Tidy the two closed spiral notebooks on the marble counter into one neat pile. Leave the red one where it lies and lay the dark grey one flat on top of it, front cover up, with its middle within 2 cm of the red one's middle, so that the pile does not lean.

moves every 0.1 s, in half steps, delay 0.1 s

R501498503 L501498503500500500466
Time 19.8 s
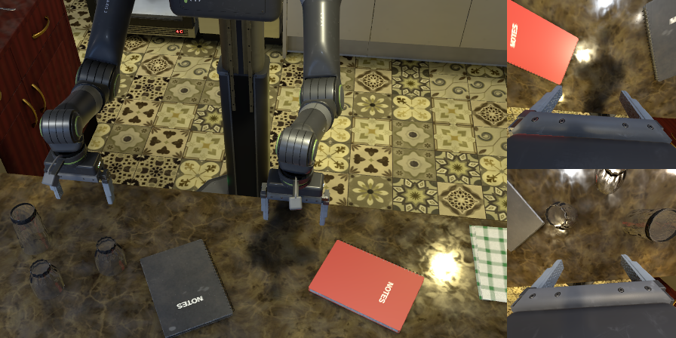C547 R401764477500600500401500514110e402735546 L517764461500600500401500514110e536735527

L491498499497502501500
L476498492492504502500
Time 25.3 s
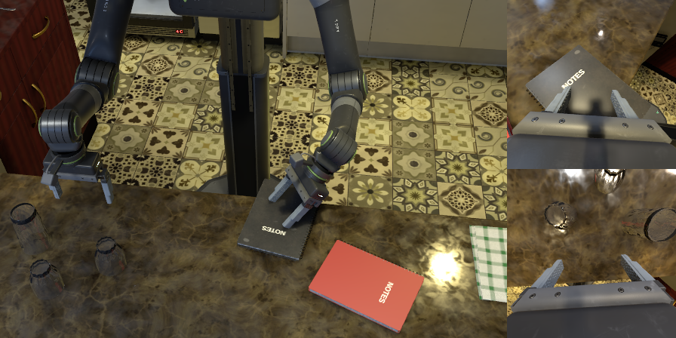C547 R400764477500600500401500514110e402734546 L510789485439575476463500593076e558762569

L517508511
L517488511501502491500
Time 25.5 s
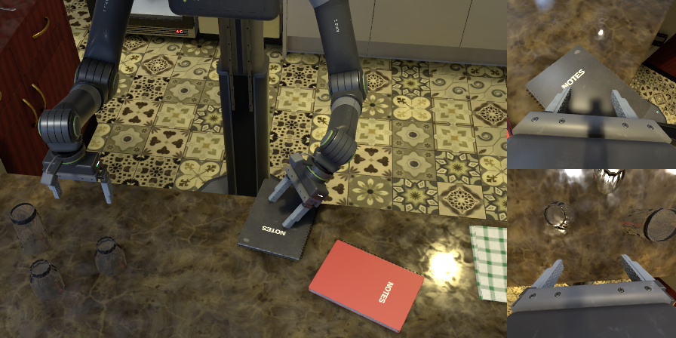C547 R400764477500600500401500514110e402734546 L510789485440576476463500593076e558762569

L513474517487506494500
L509466524473510495500
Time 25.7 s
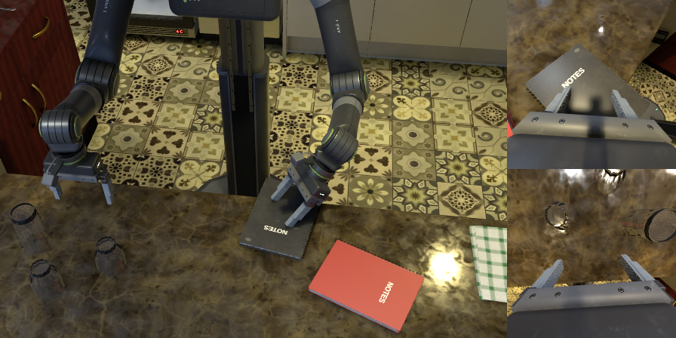C547 R401764477500600500401500514110e403735546 L512787486441577476464502593076e559762571

R497496508 L512462541458512492500
R496498507 L514456549446514488500
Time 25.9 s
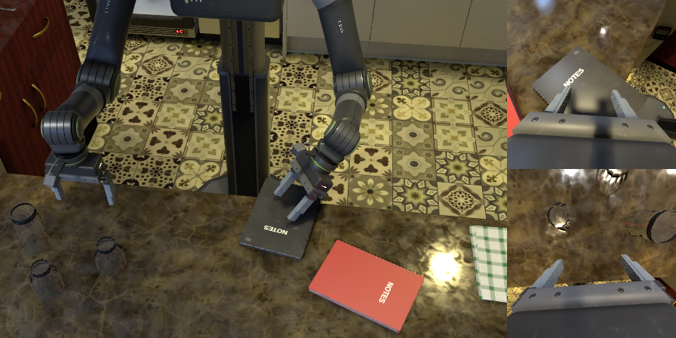C547 R401764477500600500401500514110e402735546 L513784489441575469468514594076e562763578

L519460552442512480500
R502500501 L523468550442510476500
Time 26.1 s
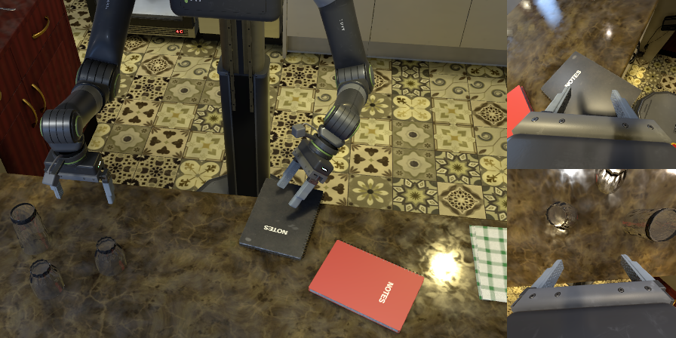C547 R401764478500600500401500514110e402735546 L515779494444570456475536590076e564765589

L523480547444508472500
R502500501 L519492545447506467500
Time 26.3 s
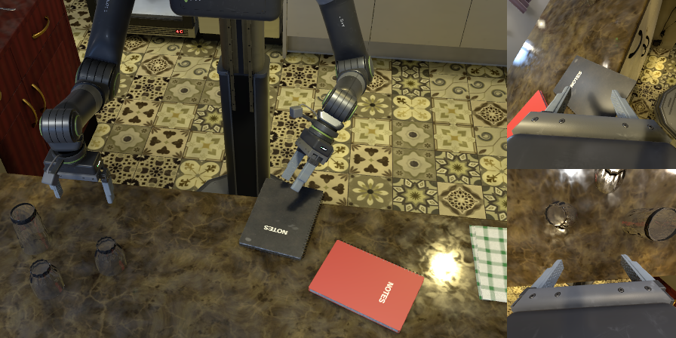C547 R401764477500600500401500514110e402734546 L518775500449565443482557580076e563766601

L512510541452504460500
L506528532455502458500
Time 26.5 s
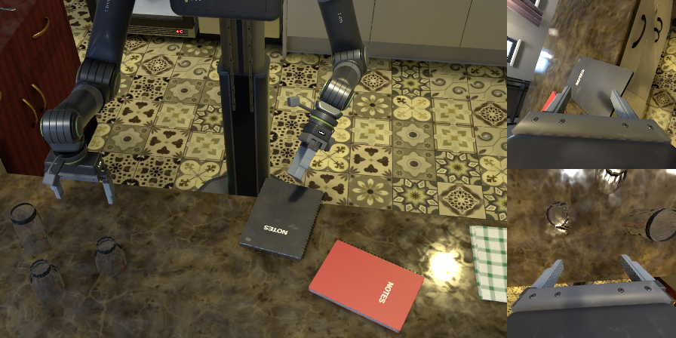C547 R401764477500600500401500514110e402734546 L520775504456559432493573568076e556766613

L498544518464500463500
L494556501476498471500
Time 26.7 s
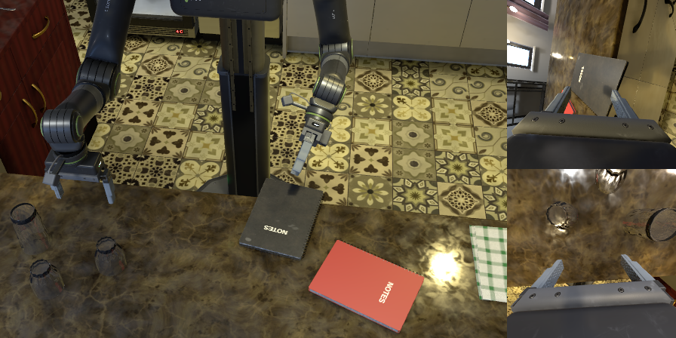C547 R401764478500600500401500514110e402734546 L520781507466553422508584553076e546766622

L489552484486498482500
L487538471494500491500
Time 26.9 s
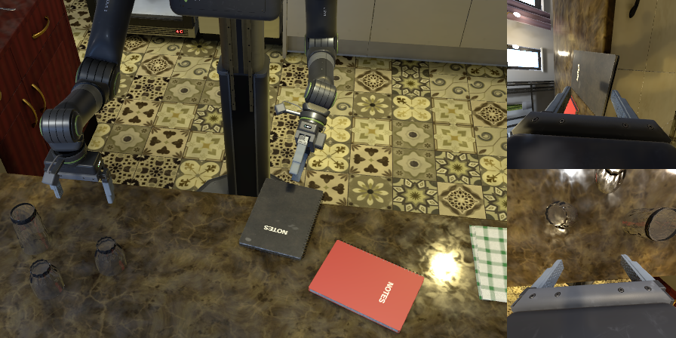C547 R401764478500600500401500514110e402734546 L519785506470551419513586549076e539766623

R502498501 L488526467498500496500
L490518470
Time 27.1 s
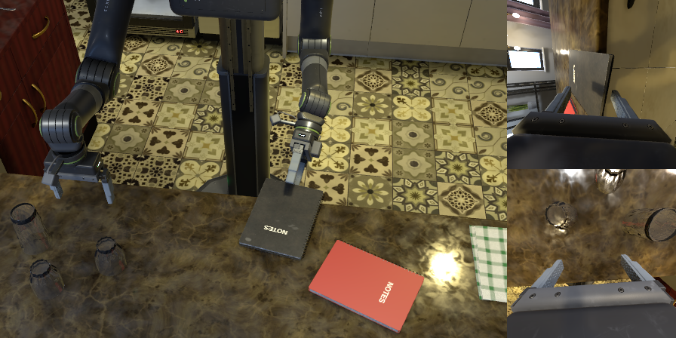C547 R401764477500600500401500514110e402734546 L518789502471550418516587547076e538767620

L492510479
L494504487500500500500
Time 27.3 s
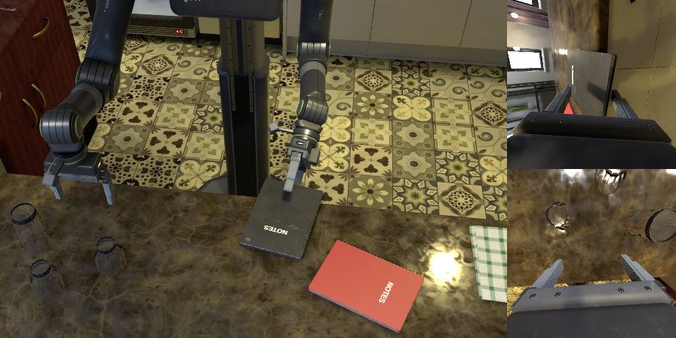C547 R401764477500600500401500514110e402734546 L517791499472550418516587547076e537768617

hold
L500500500
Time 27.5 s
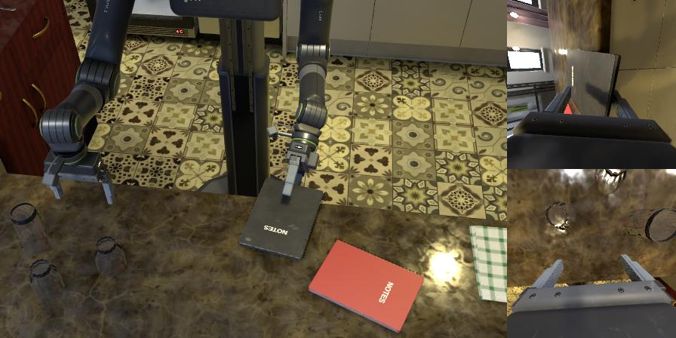C547 R401764477500600500401500514110e402734546 L516791498472550418516587547076e537768616

hold
hold
L501500503
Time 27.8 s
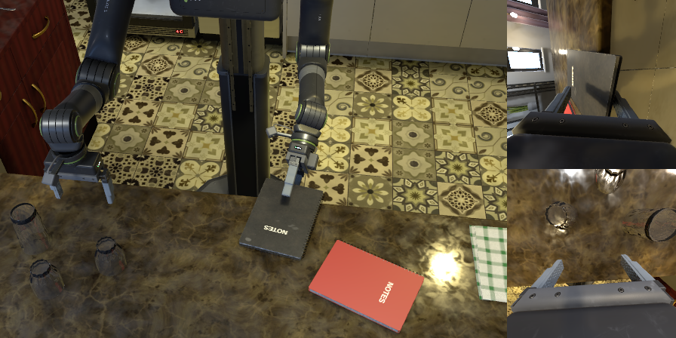C547 R401764477500600500401500514110e402734546 L516792498472550418516587547076e537768616

hold
L500500504
L501498506
hold
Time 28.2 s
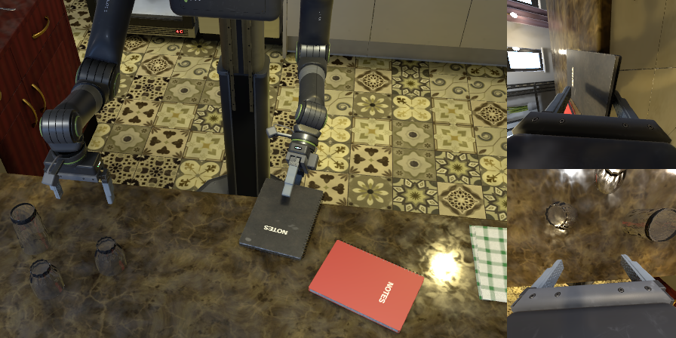C547 R401764477500600500401500514110e402734546 L516791498472550418516587547076e537768616

L501500503
hold
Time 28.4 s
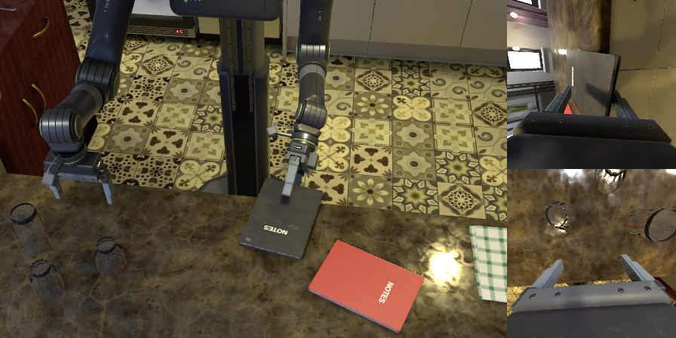C547 R401764477500600500401500514110e402734546 L516791498472550418516587547076e537768616

hold
L501490503498500499460
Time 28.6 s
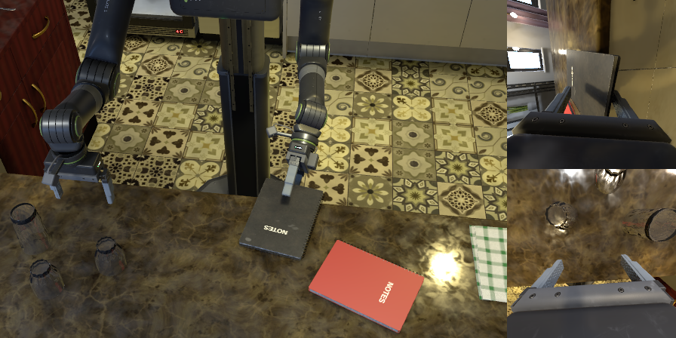C547 R401764477500600500401500514110e402734546 L516792498472550418516587547076e537768616

L501480503498500499460
L501466503500498500460
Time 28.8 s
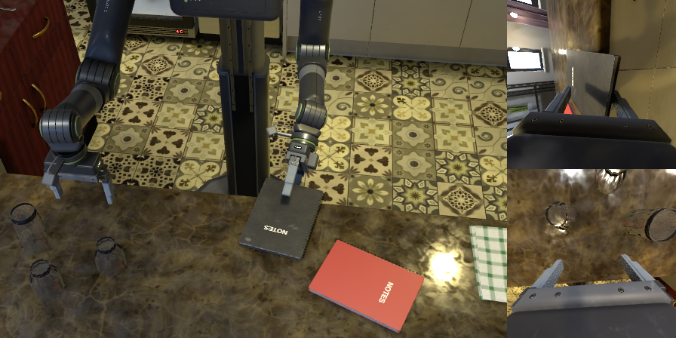C547 R401764477500600500401500514110e402734546 L516790498472550418516587547076e537768617

L500452500
L498444499
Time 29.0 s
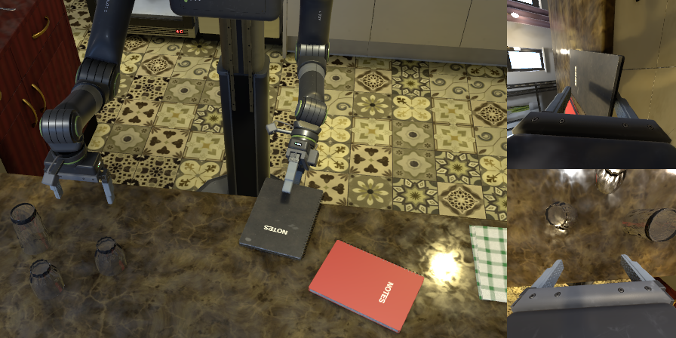C547 R401764477500600500401500514110e402734546 L516786498473550418516587547072e536768616

L499444497500500500460
L497444493500500500460
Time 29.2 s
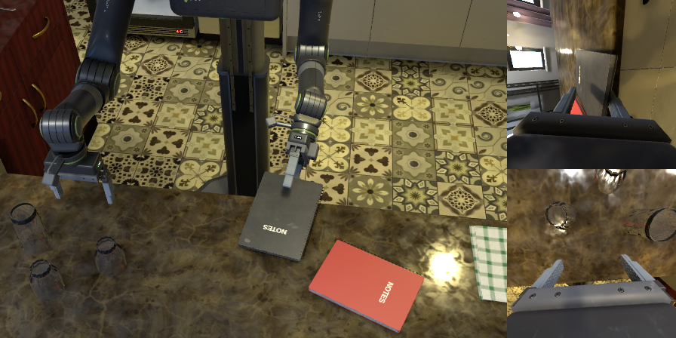C547 R401764477500600500401500514110e402734546 L516780498473550418516587547043e536768614

L496446491500500500464
L496460491
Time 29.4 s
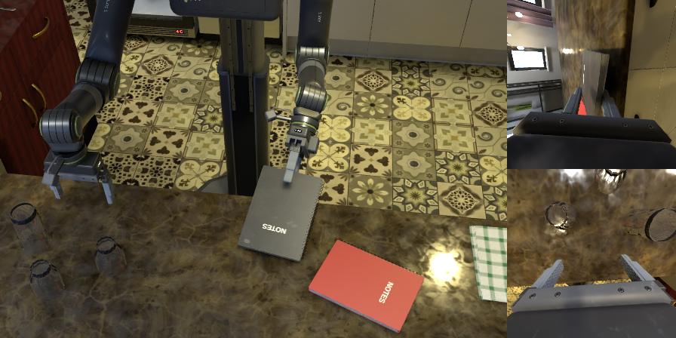C547 R401764477500600500401500514110e402734546 L515774497473550418516587547036e536769611

L498472492
L499486497
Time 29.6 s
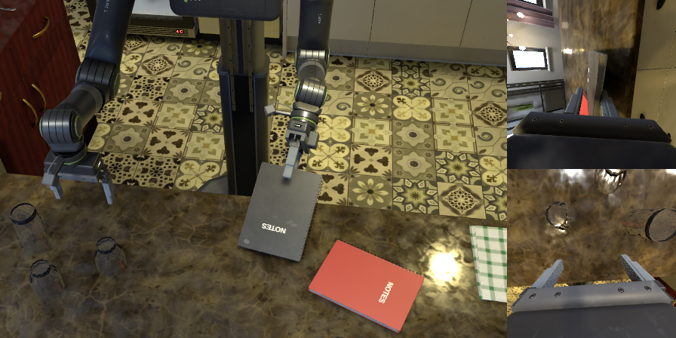C547 R401764477500600500401500514110e402734546 L515771495473550418516587548018e536769609

hold
hold
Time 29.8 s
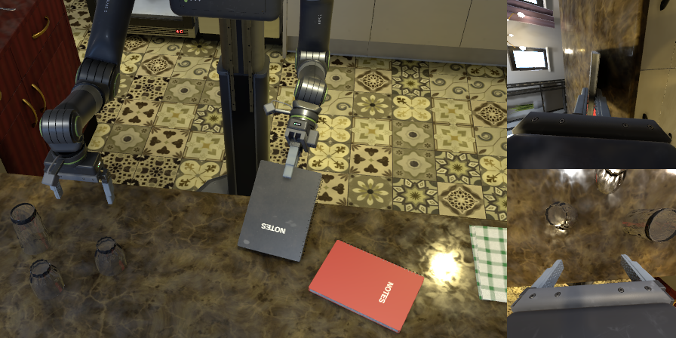C547 R401764477500600500401500514110e402734546 L515770495473550418516586548013e536769608

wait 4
L501496503
hold
hold
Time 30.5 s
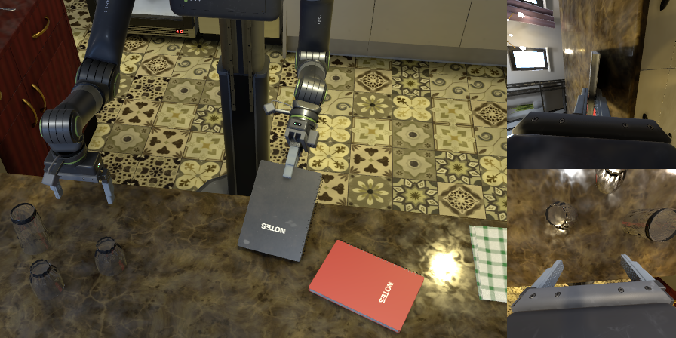C547 R401764477500600500401500514110e402734546 L515770495473550418516586548013e536769608

L502484501
L503472495497496501500
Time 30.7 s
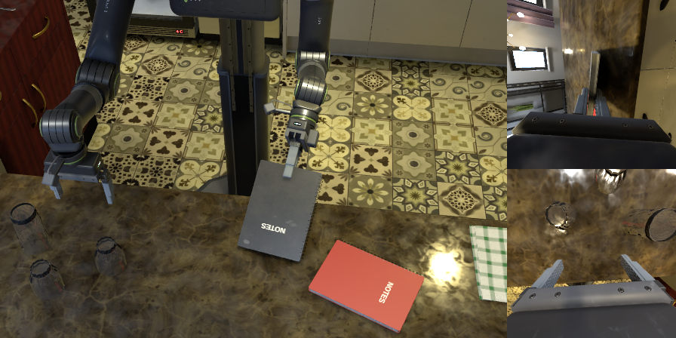C547 R401764477500600500401500514110e402734546 L515769495473551418516586548013e537769607

L511458479497484501500
L521452463497472501500
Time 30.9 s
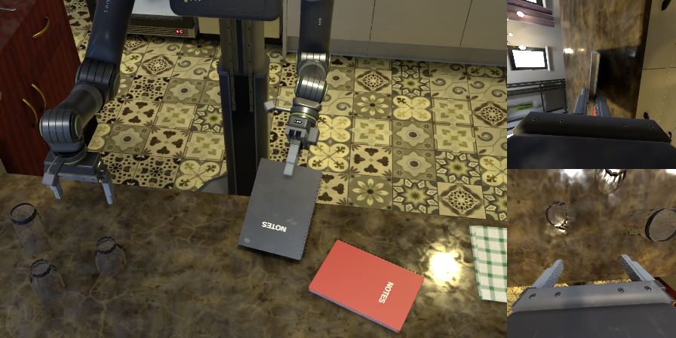C547 R401764477500600500401500514110e402734546 L516766494475551417515586549013e535769604

L524458454494466501500
L526470450494464501500
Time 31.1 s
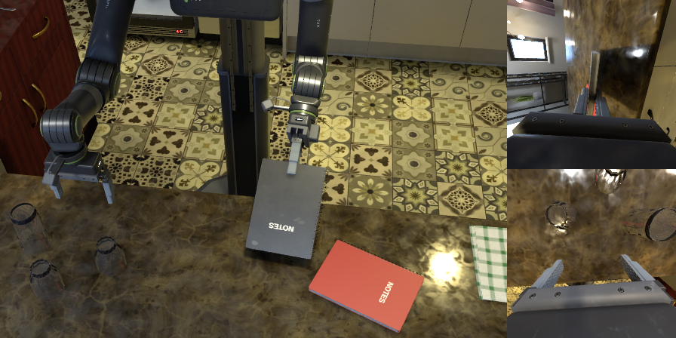C547 R401764477500600500401500514110e402734546 L519761489486550415509586550013e532769598

L526480450497464501500
L527484453497464501500
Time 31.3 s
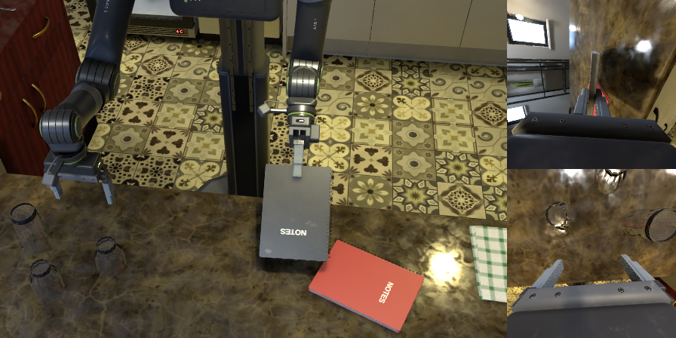C547 R401764477500600500401500514110e402735546 L521759483498550413502587550013e528769592

L527488453497464501500
L527492453496464500500
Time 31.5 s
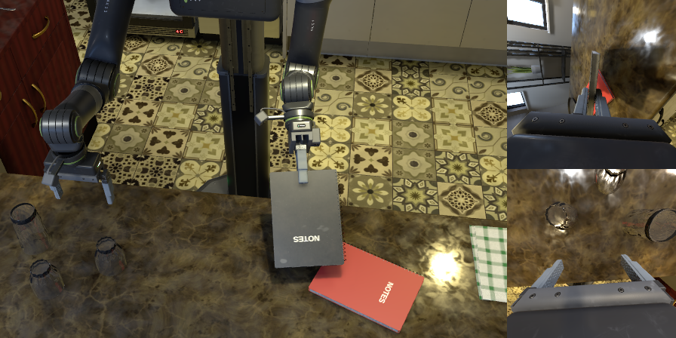C547 R401764477500600500401500514110e402735546 L525757476513550414493587549013e526768586

L525494452496464500500
L524494454497464501500
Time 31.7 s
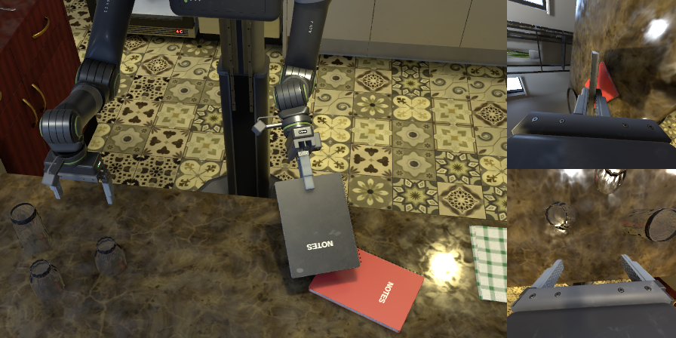C547 R401764477500600500401500514110e402735546 L528757472522549416488587548013e524766580

L526496455498464499500
L525498457497464498500
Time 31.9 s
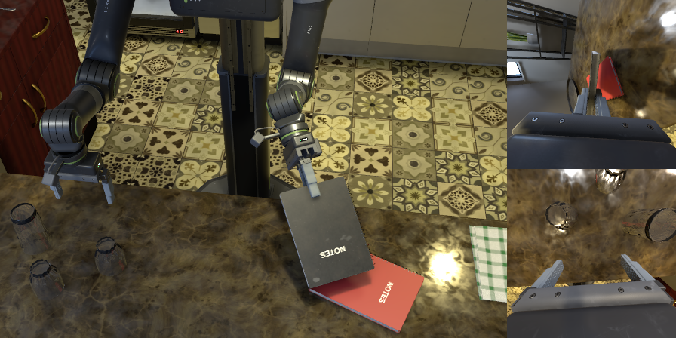C547 R401764477500600500401500514110e402735546 L530757467534549420481587545013e523764573

L525502457497464498500
L525504457498464499500
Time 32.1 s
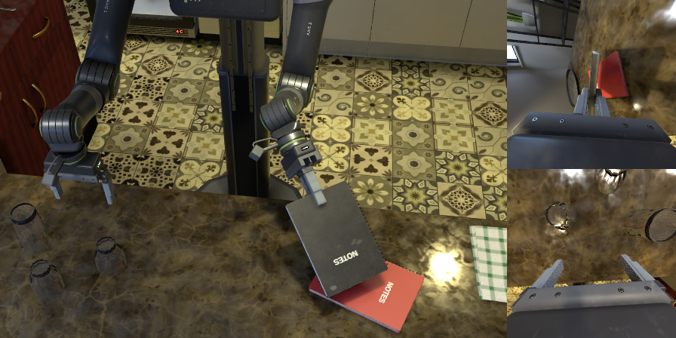C547 R401764477500600500401500514110e402735546 L534758460548549427474587541013e522762566

L525504457498464499500
L524506458497464498500
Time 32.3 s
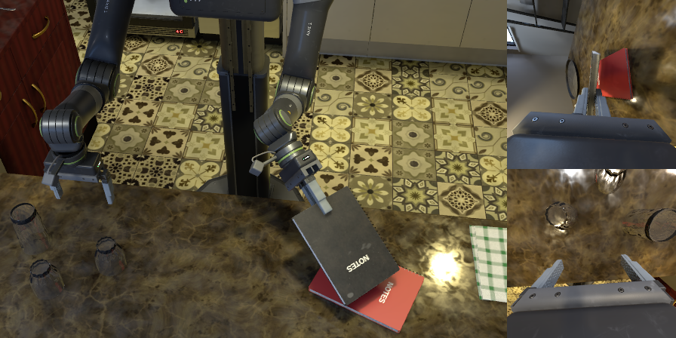C547 R401764477500600500401500514110e402735546 L536758456555549433469587538013e522758558

L524510458497464498500
L522514462498466499500
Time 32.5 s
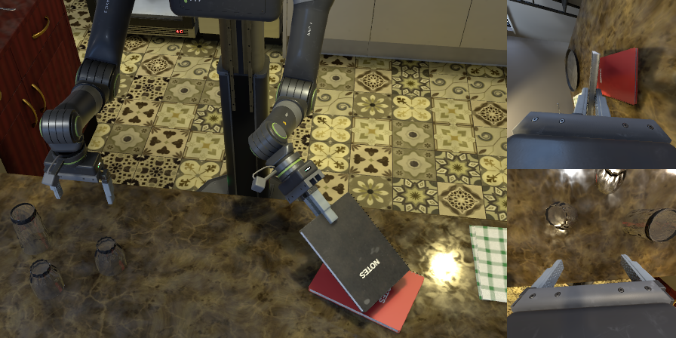C547 R401764477500600500401500514110e402735546 L538760451565548441465588533013e523753549

L520520468498472499500
L518526476498480499500
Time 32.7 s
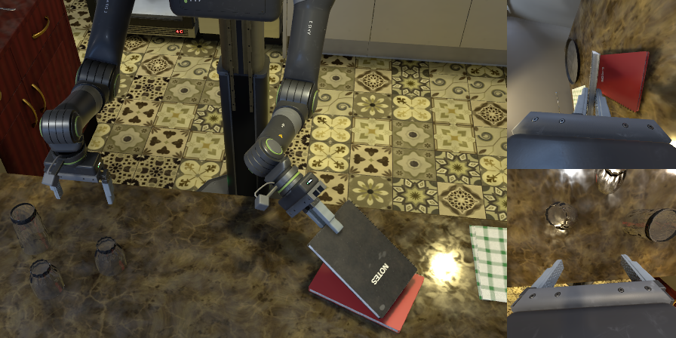C547 R401764477500600500401500514110e402735546 L541762447572548450461588528013e523748542

L513520487498488499500
L506508499
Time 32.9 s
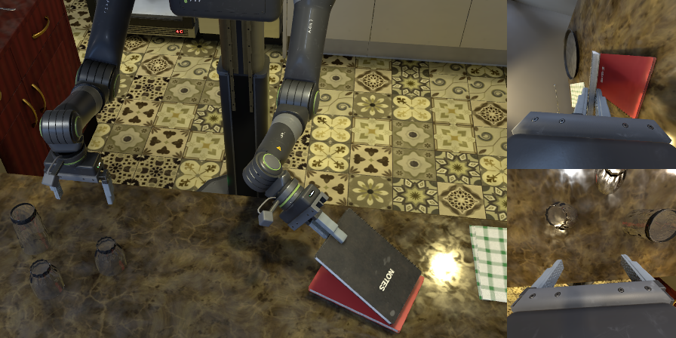C547 R401764477500600500401500514110e402735547 L543765444575548455459588525013e523745539

L502502504
hold
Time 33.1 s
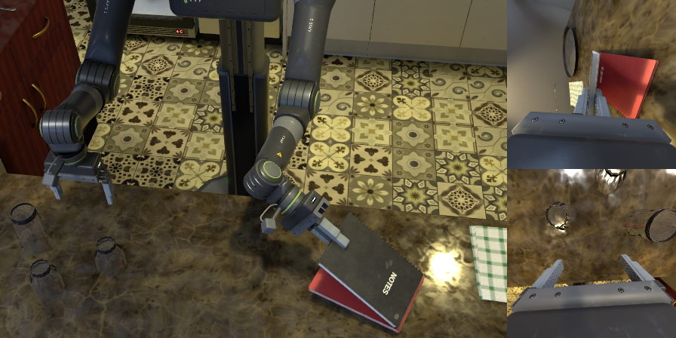C547 R401764477500600500401500514110e402735547 L543766443576548456459588524013e523745539

L500496504498500496500
hold
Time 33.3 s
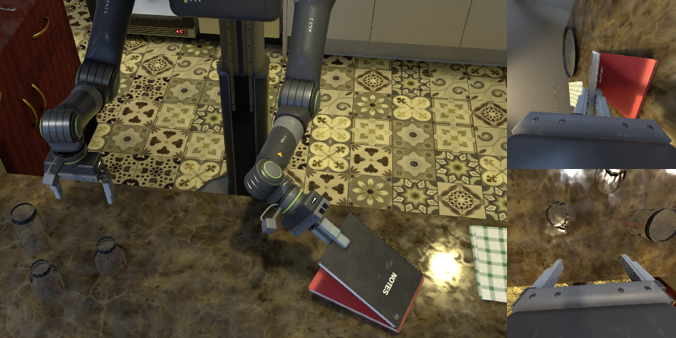C547 R401764477500600500401500514110e402735547 L543766444576548455459588524013e523745539

hold
L501500503500500500540
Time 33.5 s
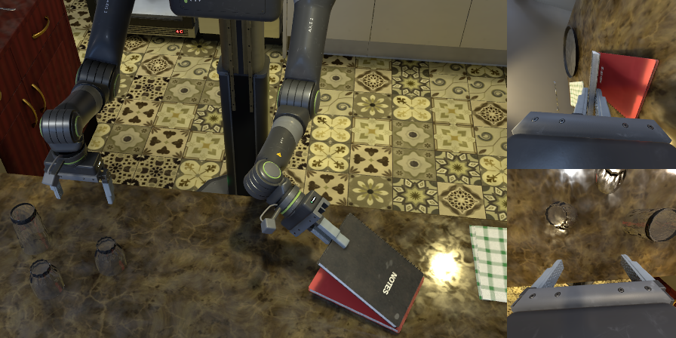C547 R401764477500600500401500514110e402735546 L543767444576547455459588524013e523745539

L501504503500500500540
L501502503500500500540
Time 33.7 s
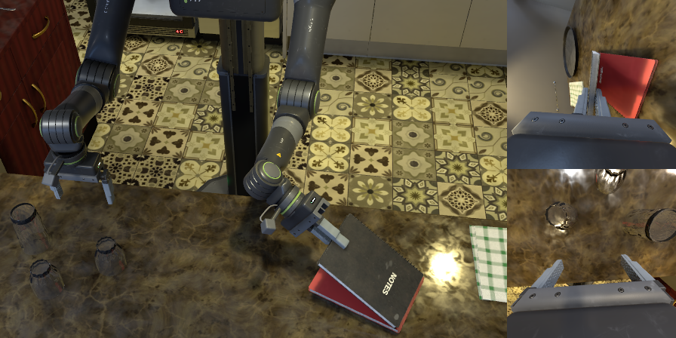C547 R401764477500600500401500514110e402735546 L543767443576548456459588524013e523745539

L501502503500500500540
L502506504502500504540
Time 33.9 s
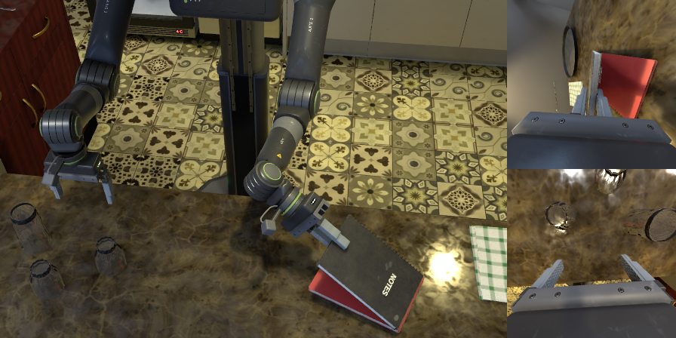C547 R401764477500600500401500514110e402735546 L543768443576548456459588524031e523745539

L502508504505500508540
L502512504505500510540
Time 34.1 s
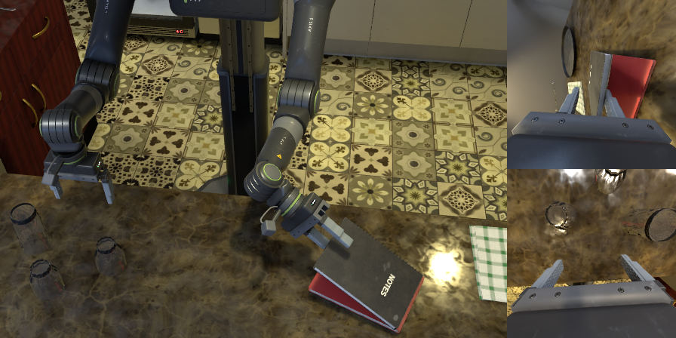C547 R401764477500600500401500514110e402735546 L543769443575550456457587525060e524745538

L501514503507500511540
L500516504507500511528
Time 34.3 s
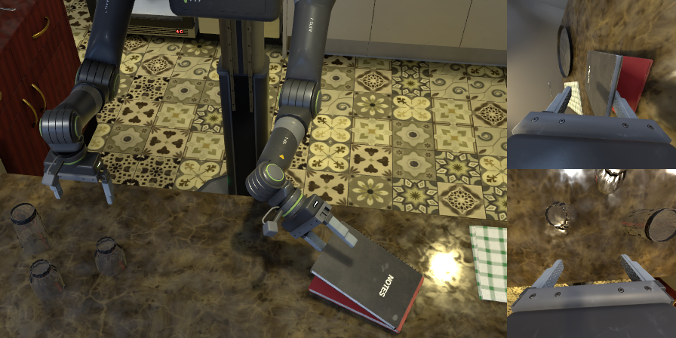C547 R401764477500600500401500514110e402735546 L543771443573554457453584527089e525745538

L497518505506500513500
L493520507506500513500
